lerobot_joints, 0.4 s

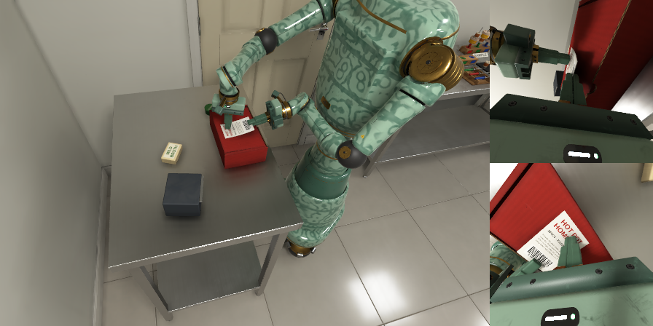R joints 64 6 -65 65 94 -116 24, 520 -38 98, 1 1 -100, 90 -43 0, 0. L joints 33 9 -86 99 -11 -104 31, 433 -27 100, 97 -2 -25, -25 -1 -97, 0. Torso joints 457. Base. Camera 750 699 809, -25 -59 -77, -95 32 7
{"right_j1.pos": 63.8, "right_j2.pos": 5.9, "right_j3.pos": -64.8, "right_j4.pos": 64.5, "right_j5.pos": 93.6, "right_j6.pos": -116.0, "right_j7.pos": 24.4, "right_grip.pos": 0, "left_j1.pos": 33.4, "left_j2.pos": 9.3, "left_j3.pos": -86.0, "left_j4.pos": 98.8, "left_j5.pos": -11.4, "left_j6.pos": -103.9, "left_j7.pos": 30.6, "left_grip.pos": 0, "t1.pos": 456.7, "forward.pos": 0.0, "left.pos": 0.0, "turn_left.pos": 0.0}

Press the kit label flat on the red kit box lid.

{"right_j1.pos": 63.1, "right_j2.pos": 5.6, "right_j3.pos": -64.9, "right_j4.pos": 63.4, "right_j5.pos": 92.0, "right_j6.pos": -114.4, "right_j7.pos": 22.8, "right_grip.pos": 0, "left_j1.pos": 33.4, "left_j2.pos": 9.2, "left_j3.pos": -86.0, "left_j4.pos": 98.7, "left_j5.pos": -11.3, "left_j6.pos": -103.9, "left_j7.pos": 30.6, "left_grip.pos": 0, "t1.pos": 456.6, "forward.pos": 0.1, "left.pos": 0.1, "turn_left.pos": 0.0}
